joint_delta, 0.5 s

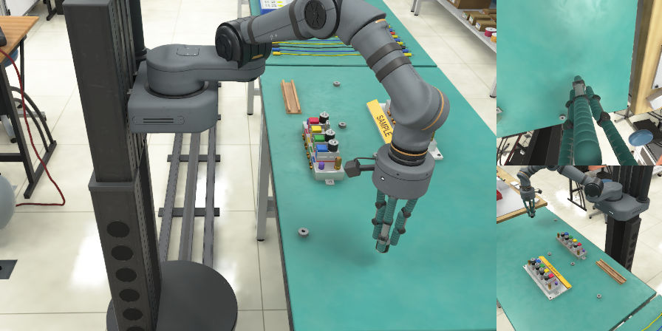R joints 1 52 53 71 -19 65 -100, 490 -379 75, -1 -1 -100, 50 -87 0, 25. Torso joints 804. Base. Camera 165 -1079 759, 5 81 -58, 100 -5 3

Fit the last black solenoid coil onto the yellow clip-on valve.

R305626349734525410600495 B500500500
